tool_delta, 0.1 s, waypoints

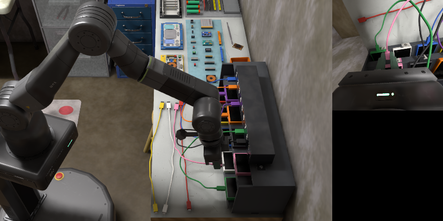R 156 1026 663, 22 98 -2, 8 0 100, 12. Camera 1158, 0 76 65, 100 0 0

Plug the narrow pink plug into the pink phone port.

R483507510498499491488
